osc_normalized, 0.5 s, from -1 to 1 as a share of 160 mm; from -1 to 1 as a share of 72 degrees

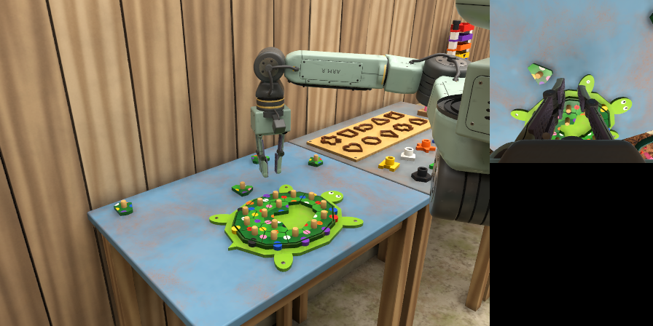R 715 -65 69, -1 0 -100, -45 -89 0, 23. Base. Camera 28 551 497, 72 -56 -41, -63 -78 -3

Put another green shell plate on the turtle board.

[0.674, -0.416, -0.019, 0.002, 0.003, -0.029, 0.62, 0.000, 0.000, 0.000]
